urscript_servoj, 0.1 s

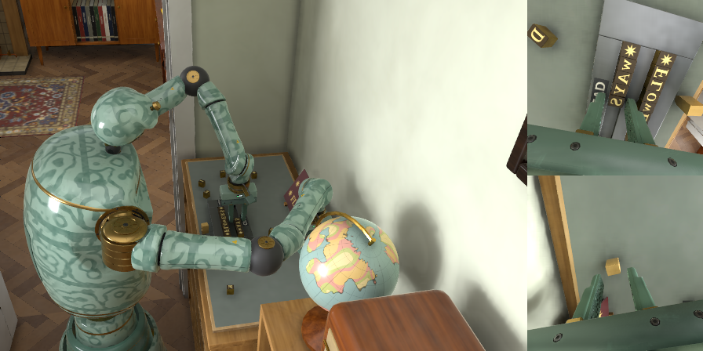R joints 95 24 -86 71 -131 110 96, 599 -153 914, 0 0 -100, -100 -9 0, 35. L joints 130 9 -135 106 130 -56 173, 449 66 890, 0 0 -100, -99 12 0, 29. Torso joints 270. Base. Camera 58 -1117 1941, 30 76 -58, 94 -33 5
servoj([1.6611, 0.4243, -1.4966, 1.2462, -2.2803, 1.9188, 1.6771]) # right
rq_move(174) # right
servoj([2.2669, 0.1642, -2.3574, 1.8506, 2.2686, -0.9789, 3.0123]) # left
rq_move(188) # left
set_torso([0.270])
set_base([0.000, 0.000, 0.0000])

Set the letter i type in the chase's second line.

servoj([1.6611, 0.4247, -1.4966, 1.2471, -2.2805, 1.9188, 1.6777]) # right
servoj([2.2951, 0.1784, -2.3424, 1.8623, 2.2957, -1.0008, 3.0039]) # left
set_base([0.000, 0.000, -0.0004])
